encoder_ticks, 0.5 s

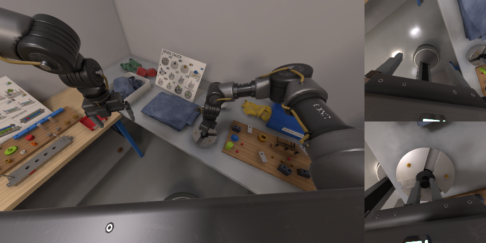R joints 86 20 -114 93 -65 -5 -69, 508 -166 81, 0 0 -100, 79 -61 0, 23. L joints 130 32 -127 128 -59 18 -168, 431 240 321, 0 0 -100, 22 -98 0, 110. Torso joints 873. Base. Camera 124 -4 710, 60 -3 -80, -6 -100 0
3025,2273,749,3110,1309,1988,1264,23,3523,2413,602,3502,1375,2252,141,110,873,0,0,2048

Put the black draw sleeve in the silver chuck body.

3012,2269,740,3094,1324,1982,1253,0,3523,2413,602,3502,1375,2252,142,110,873,0,0,2048
